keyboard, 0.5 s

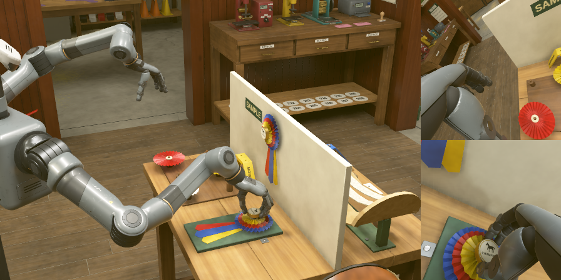R 124 935 1429, 0 100 1, 100 0 2, 38, tips 17 20 124, 26 74 125, 6 75 124, -15 69 121. L -226 674 1808, 0 100 0, -67 0 -74, 96, tips 17 13 122, 29 -106 123, 6 -107 125, -18 -107 121. Base. Camera 990, -1 43 90, 100 2 0

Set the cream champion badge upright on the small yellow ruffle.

R> f11 w1 x15
